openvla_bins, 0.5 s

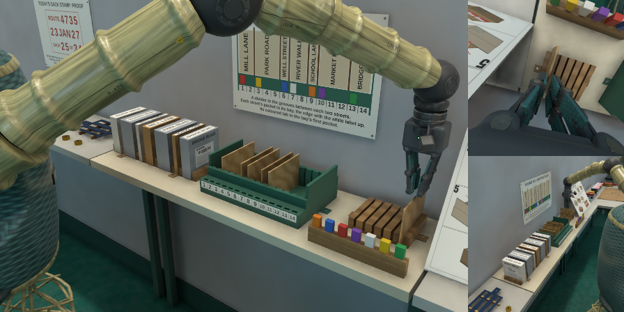R 405 63 966, 2 92 40, -77 -24 59, 10. Base. Camera 585, -3 -92 -40

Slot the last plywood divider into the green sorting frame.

128 142 134 128 128 128 23 128 128 128
